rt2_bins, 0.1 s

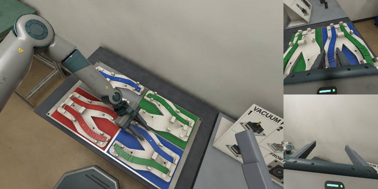R 457 -305 569, 87 50 -7, 47 -85 -24, 128. L 520 -113 19, -4 -76 -65, -100 6 -1, 48. Base. Camera 290 -113 803, 46 14 -88, 49 -86 13

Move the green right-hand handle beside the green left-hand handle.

0 128 128 128 128 128 128 0 128 128 131 128 128 128 160 128 128 128
